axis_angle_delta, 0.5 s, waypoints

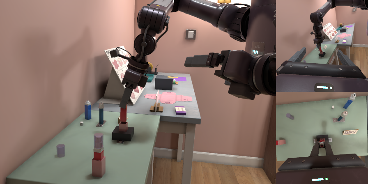R 501 -178 123, 30 -9 -95, -30 -95 0, 19. L 342 119 278, 29 -95 -13, -90 -22 -37, 110. Base. Camera 579 622 359, -15 -96 -24, -99 15 3

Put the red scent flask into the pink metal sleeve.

right position: 0.0 -0.1 -1.1; gripper: 0.0
left position: 0.0 0.0 0.0; rotation: 0.35 -0.94 -0.03 0.1
base: -0.1 0.0 0.0
